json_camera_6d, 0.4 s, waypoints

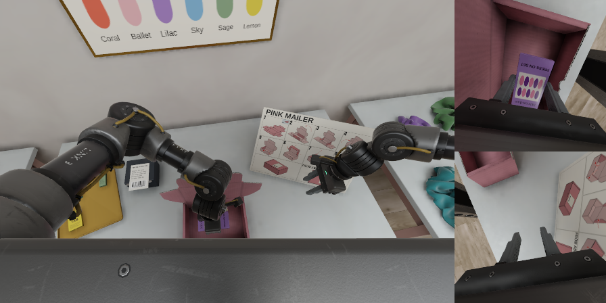R 287 119 695, -34 48 80, 0 -86 52, 40. L -47 246 702, 0 52 85, 10 85 -52, 57. Base. Head 0 59. Camera 829, 0 -52 -86
{"right": {"position": [0.287, 0.119, 0.695], "rotation": [-0.939, -0.177, -0.296, -0.001, -0.857, 0.516], "gripper": 0.040}, "left": {"position": [-0.047, 0.246, 0.702], "rotation": [0.995, -0.086, 0.051, 0.100, 0.848, -0.521], "gripper": 0.057}, "base": [0.000, 0.000, 0.000], "head": [-0.001, 1.029]}

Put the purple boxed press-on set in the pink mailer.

{"right": {"position": [0.287, 0.119, 0.695], "rotation": [-0.939, -0.176, -0.296, -0.002, -0.857, 0.516], "gripper": 0.040}, "left": {"position": [-0.047, 0.279, 0.759], "rotation": [0.995, -0.087, 0.050, 0.100, 0.852, -0.513], "gripper": 0.053}, "base": [0.000, 0.000, 0.000], "head": [0.000, 1.029]}
